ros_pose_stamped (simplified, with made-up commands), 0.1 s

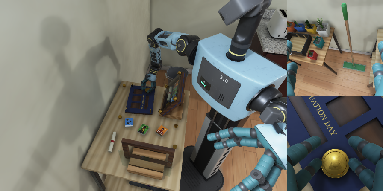R 119 -556 53, 52 21 -83, 40 -92 1, 36, tips 19 -26 131, 19 26 131, -19 27 131, -19 -27 131. L 414 288 707, 77 -26 -58, -47 -85 -24, 112, tips 19 66 131, 19 -66 131, -19 -66 131, -19 66 131. Base. Camera 635 346 1089, -33 -60 -73, -87 49 -2
right_pose: {position: {x: 0.1192, y: -0.5557, z: 0.0526}, orientation: {x: -0.935, y: -0.196, z: -0.290, w: 0.053}}
right_gripper: {position: 0.0363}
right_thumb: {thumb_x: 0.0186, thumb_y: -0.0265, thumb_z: 0.1312}
right_index: {index_x: 0.0186, index_y: 0.0260, index_z: 0.1311}
right_middle: {middle_x: -0.0186, middle_y: 0.0273, middle_z: 0.1311}
right_ring: {ring_x: -0.0186, ring_y: -0.0272, ring_z: 0.1309}
left_pose: {position: {x: 0.4141, y: 0.2881, z: 0.7066}, orientation: {x: 0.847, y: -0.272, z: 0.457, w: 0.007}}
left_gripper: {position: 0.1117}
left_thumb: {thumb_x: 0.0186, thumb_y: 0.0661, thumb_z: 0.1310}
left_index: {index_x: 0.0186, index_y: -0.0662, index_z: 0.1310}
left_middle: {middle_x: -0.0186, middle_y: -0.0662, middle_z: 0.1310}
left_ring: {ring_x: -0.0186, ring_y: 0.0662, ring_z: 0.1310}
base: {forward: 0.0000, left: 0.0000, turn_left: 0.000}

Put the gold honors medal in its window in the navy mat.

right_pose: {position: {x: 0.1195, y: -0.5553, z: 0.0460}, orientation: {x: -0.936, y: -0.197, z: -0.287, w: 0.052}}
right_gripper: {position: 0.0362}
right_thumb: {thumb_x: 0.0186, thumb_y: -0.0264, thumb_z: 0.1307}
right_index: {index_x: 0.0186, index_y: 0.0265, index_z: 0.1308}
right_middle: {middle_x: -0.0186, middle_y: 0.0163, middle_z: 0.1291}
right_ring: {ring_x: -0.0186, ring_y: -0.0162, ring_z: 0.1289}
left_pose: {position: {x: 0.4138, y: 0.2882, z: 0.7067}, orientation: {x: 0.847, y: -0.272, z: 0.457, w: 0.007}}
